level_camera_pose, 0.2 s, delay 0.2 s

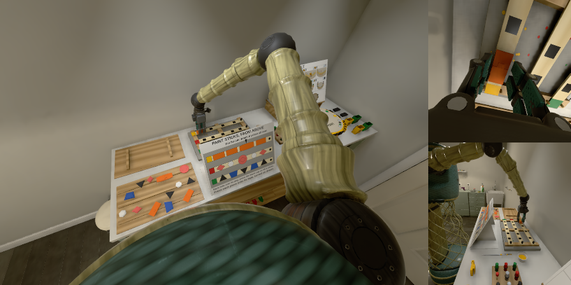R -91 751 757, 0 100 0, 37 0 -93, 39. Base. Head -27 50. Camera 819, 0 76 65, 100 0 0
R477688439500600500537500407039 B500500500 E500500

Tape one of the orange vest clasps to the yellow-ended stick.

R477687439500600500537500407039
